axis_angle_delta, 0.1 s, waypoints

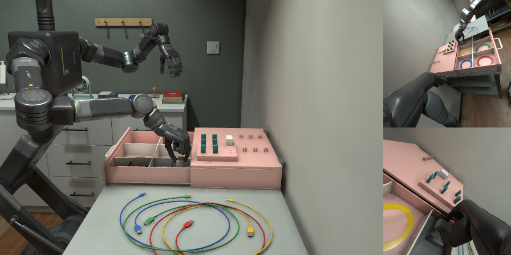R 558 -339 883, 10 -1 -99, 99 -2 10, 10, tips 15 30 124, 15 64 125, 6 45 62, -10 43 56, -22 42 51. L 458 214 1085, 0 0 -100, -57 82 0, 96, tips 15 12 123, 21 -106 124, 4 -106 125, -13 -107 122, -28 -104 102. Base. Camera 641 -1363 1324, -4 95 -31, 100 4 0

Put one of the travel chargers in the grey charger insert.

right position: -0.1 0.1 -0.8; gripper: 0.0; thumb: 0.1 1.1 -0.4; index: 0.2 -1.1 -0.3; middle: 0.0 -0.1 0.1; ring: 0.1 0.0 0.0; little: 0.1 -0.1 0.1
left position: 0.0 0.0 0.0; rotation: 0.38 -0.80 0.46 0.2
base: 0.0 -0.1 0.0
